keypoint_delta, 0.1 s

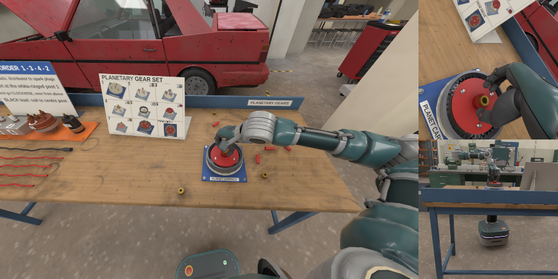R 60 445 348, -1 100 1, -54 -2 84, 40, tips 15 20 124, 23 75 125, 6 75 125, -10 40 66, -21 39 59. Base. Head -9 48. Camera 1390, 0 74 67, 100 0 0

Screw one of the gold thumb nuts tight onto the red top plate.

R471485482501501508499501492t500505500i500497500m500498500r500500499l500500501 B500500500
